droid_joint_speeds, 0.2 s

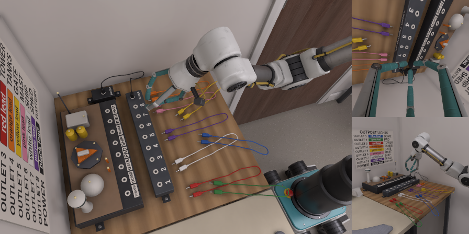R joints 24 21 -9 106 7 -96 24, 658 -388 150, 53 -20 -82, 80 -20 56, 20, tips 0 -16 199, 14 8 199, -14 8 200. Torso joints 422. Base. Camera 756 39 802, -20 -47 -86, -95 32 5

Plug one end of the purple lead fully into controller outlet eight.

[-0.35, -0.72, 0.49, 0.53, -0.35, -0.03, 1.17, 0.89, 0.000, 0.000, 0.000, 0.000, 0.000, 0.000, 0.000, 0.000, 0.000, 0.000, 0.000, 0.000, 0.00]
